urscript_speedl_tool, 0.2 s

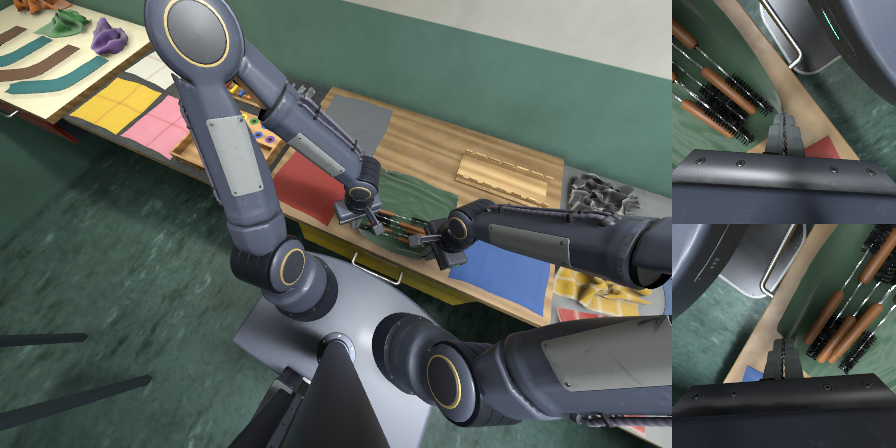R 254 606 174, 0 100 0, -22 0 98, 2. L 53 608 271, 0 100 0, -94 0 -34, 2. Base. Head 30 66. Camera 1464, 0 91 40, 100 0 0

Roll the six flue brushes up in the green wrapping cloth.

speedl(in_tool([-0.040, 0.045, -0.029, 0.00, 0.00, 0.49]), a=5) # right
rq_move(248) # right
speedl(in_tool([-0.039, -0.047, -0.025, 0.01, -0.03, -0.44]), a=5) # left
rq_move(248) # left
set_base([0.000, 0.000, 0.00])
set_head([0.00, 0.00])
